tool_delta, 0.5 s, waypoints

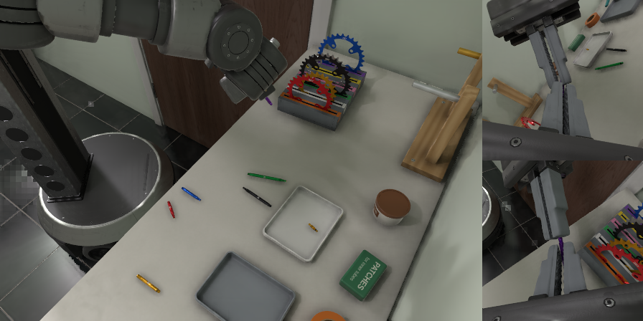R 11 453 575, 1 69 73, 82 -42 38, 5. L -5 456 606, 49 17 -85, -50 86 -12, 3. Camera 594, -2 78 63, 100 3 0

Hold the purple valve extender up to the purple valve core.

R500500500500500500495 L496504500502501639497
